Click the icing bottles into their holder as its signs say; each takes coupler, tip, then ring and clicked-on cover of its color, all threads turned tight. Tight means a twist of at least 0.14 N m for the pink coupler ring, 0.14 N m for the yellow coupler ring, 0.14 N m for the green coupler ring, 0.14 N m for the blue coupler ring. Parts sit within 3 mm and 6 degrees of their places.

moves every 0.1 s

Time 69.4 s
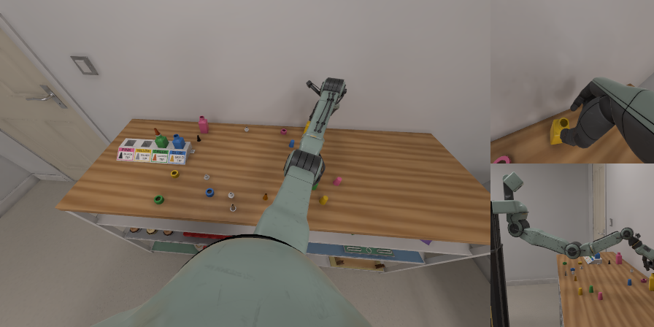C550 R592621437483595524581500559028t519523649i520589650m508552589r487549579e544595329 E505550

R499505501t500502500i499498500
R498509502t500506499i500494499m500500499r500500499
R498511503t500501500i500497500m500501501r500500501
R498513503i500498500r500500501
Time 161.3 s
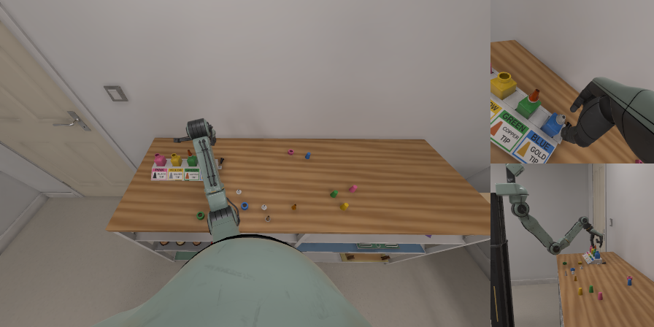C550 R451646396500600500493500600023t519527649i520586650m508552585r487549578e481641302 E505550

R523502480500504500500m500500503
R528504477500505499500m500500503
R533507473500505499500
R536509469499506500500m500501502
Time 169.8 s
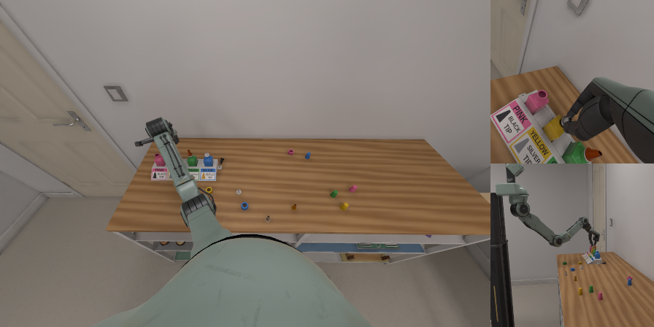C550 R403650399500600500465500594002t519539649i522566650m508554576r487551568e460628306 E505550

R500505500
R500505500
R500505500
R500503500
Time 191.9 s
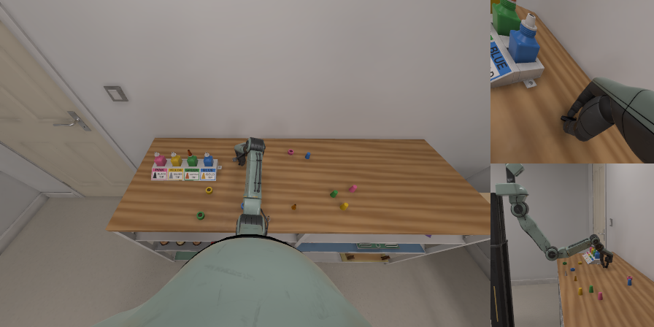C550 R492679406500600500457500590004t520539649i521570650m508553576r487552568e505646298 E505550

R500502500t500499500i500501500
R500498500i500501500
R500493500t500498500i499503500
R500486500t500493500i499509500m500500502r500499503
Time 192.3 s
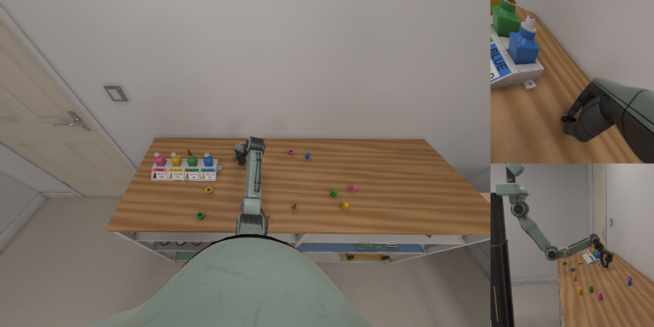C550 R492677406500600500457500590007t520537649i521572650m508553577r487552568e505645298 E505550

R500481500m500497505r500497507
R500478500t500496500m500499508r500497508
R500479500t499500500m500500505r500499506
R500484500t500501500m500500503r500500504
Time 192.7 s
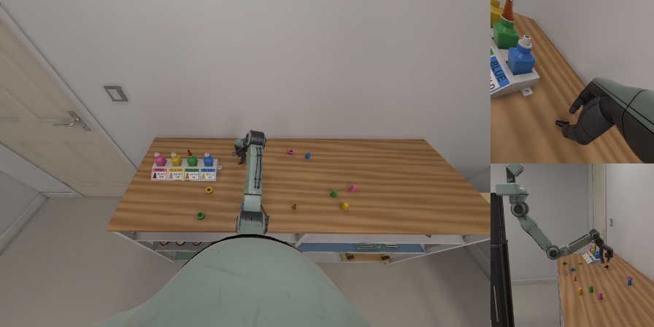C550 R492668406500600500457500590015t519532649i520580650m508552584r487549577e505644301 E505550

R500490500m500500503r500500503
hold
Rm500500503
Rm500500503
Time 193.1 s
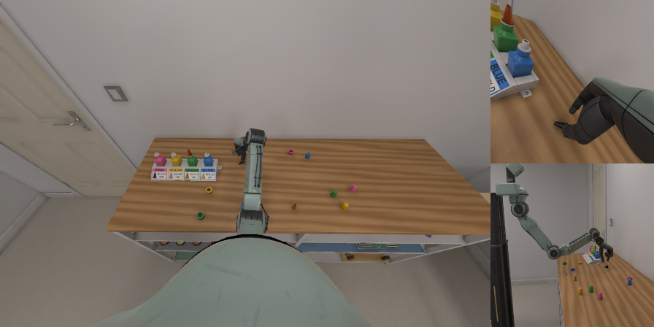C550 R492667406500600500457500590014t519533649i520580650m508551587r487549579e505643302 E505550

hold
R500499500t500498500i500501500m500501502
R500496500t500495500i499505499
R500492501t500494500
R499490504501500498500i499504500
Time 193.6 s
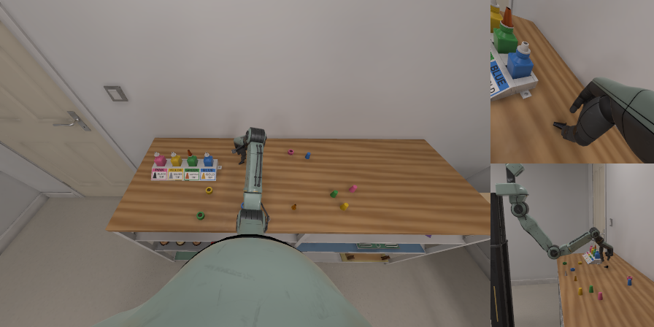C550 R492665406500600500457500590021t519528649i520584650m508552590r487549579e505643302 E505550

R499489507502500495500
R498490511504499492500
R497493514505498490500
R496496515506498487500
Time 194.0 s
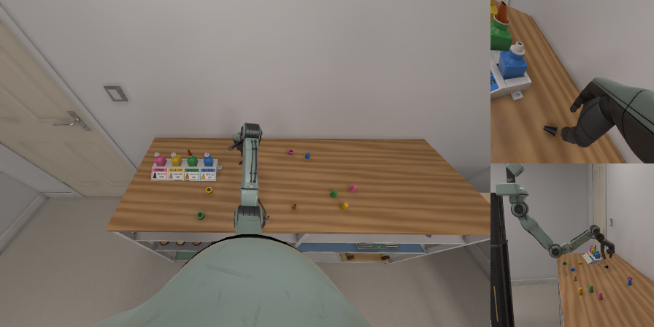C550 R492661411511599505456500590023t519527649i520586650m508552590r487549579e503641305 E505550

R496499515508498484500
R496502512509498483500
R496504507509497483500
R497506502509497483500
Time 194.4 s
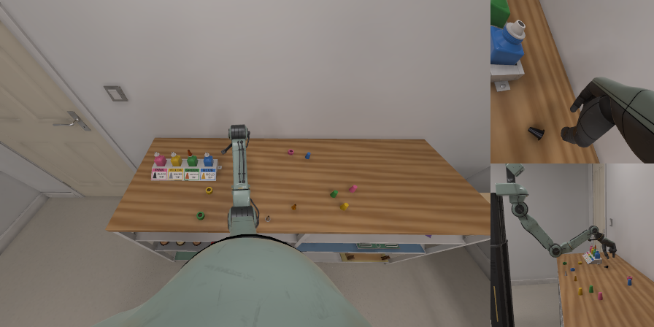C550 R491661416534592518453500588023t519527649i520586650m508552590r487549579e497642303 E505550

R497507498509498483500
R498508493509498483500
R498509489510497483500
R498511486510497484500
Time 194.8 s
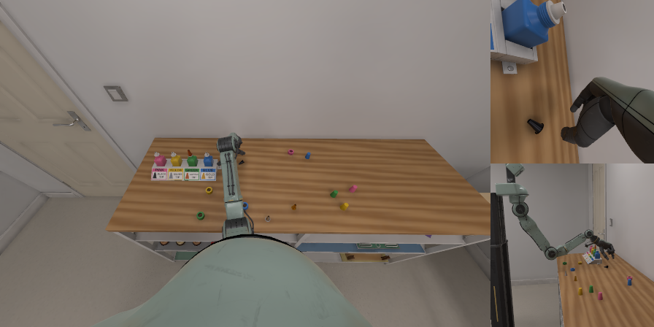C550 R491664415555577532449500586023t519527649i520586650m508552590r487549579e493648293 E505550

R499511483509498485500
R499511482507498488500
R499511484506498490500
R500508489504499493500
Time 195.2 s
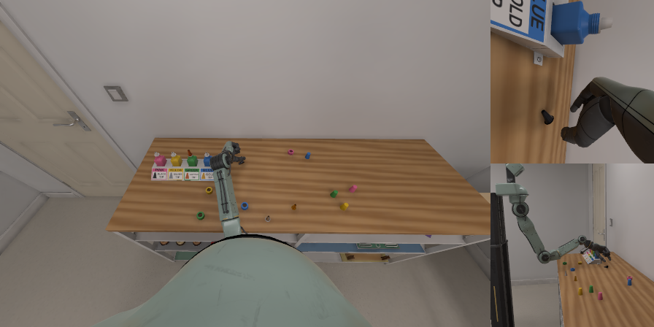C550 R492668408567561543446500584023t519527649i520586650m508552590r487549579e492654280 E505550

R500505493502500496500
R500503497501500498500
hold
hold
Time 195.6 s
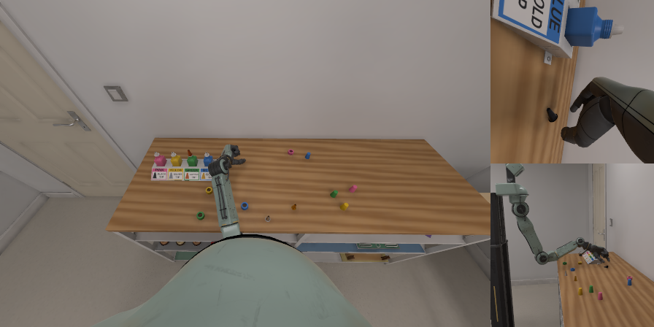C550 R491669406569557544446500584023t519527649i520586650m508552590r487549579e493656277 E505550

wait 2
R501503500
R501507500
R501512500500499500500
R500517500500498500500
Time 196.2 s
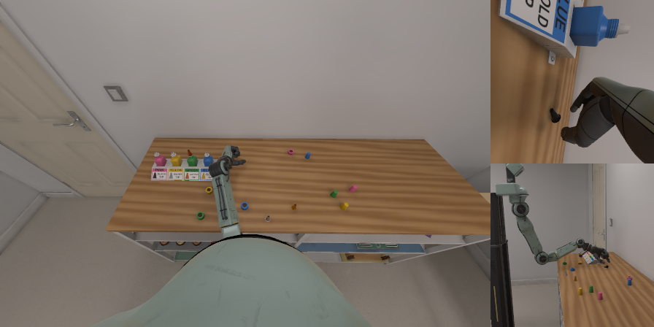C550 R492672406569557545446500584023t519527649i520586650m508552590r487549579e493656276 E505550

R500519500
R501518500500499500500
R501513500
R500508500
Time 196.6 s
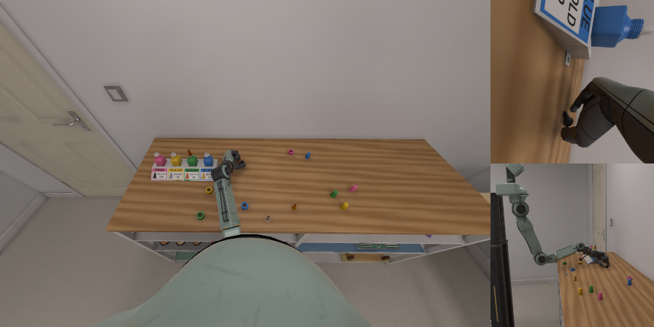C550 R492679406568557546444500583023t519527649i520586650m508552590r487549579e494657274 E505550

hold
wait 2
R500500500
Rt500503500i500498500
Rt500506500i500494500
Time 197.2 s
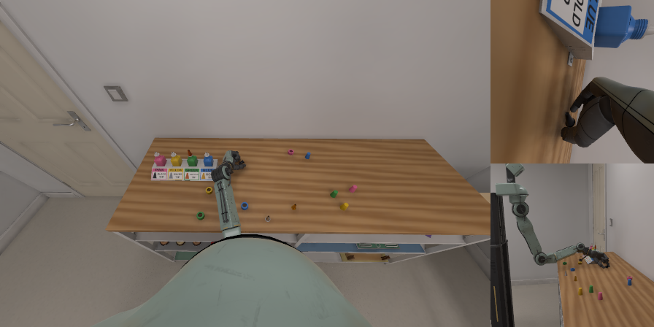C550 R492680406568557546444500583023t519527649i520585650m508552590r487549579e494657274 E505550

Ri501494500
Rt500504500i501494500
Rt500504500i501494500
Ri500495500
